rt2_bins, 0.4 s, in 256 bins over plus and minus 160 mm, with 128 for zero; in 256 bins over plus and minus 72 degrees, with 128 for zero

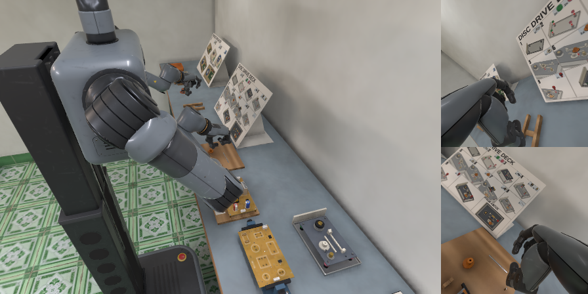R 377 169 97, 15 6 -99, 97 19 16, 6, tips 18 30 107, 25 63 109, 6 44 75, -13 40 67. L 359 620 150, 20 28 -94, -73 -59 -33, 20, tips 17 -21 108, 26 -71 109, 6 -44 74, -13 -40 66. Base. Camera 132 -642 714, 23 77 -60, 96 -29 0

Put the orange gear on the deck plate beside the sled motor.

0 115 165 102 123 139 131 238 128 128 128 128 128 128 128 128 128 128 128 128 128 128 128 128 128 128 201 128 128 128 128 128 128 128 128 128 128 128 128 128 128 128
